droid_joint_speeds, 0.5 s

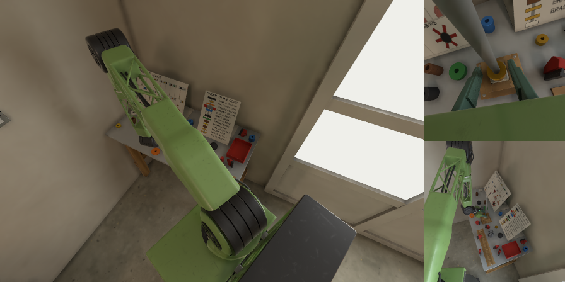R joints 6 72 120 -122 54 14, 725 -242 78, 21 -71 -67, -96 -29 0, 52. Torso joints 873. Base. Camera -7 141 1066, 43 -42 -80, -70 -71 0

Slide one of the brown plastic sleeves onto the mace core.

[-0.21, -0.12, -0.20, 0.43, -0.17, -0.36, 0.50, 0.000, 0.000, 0.000, 0.000]
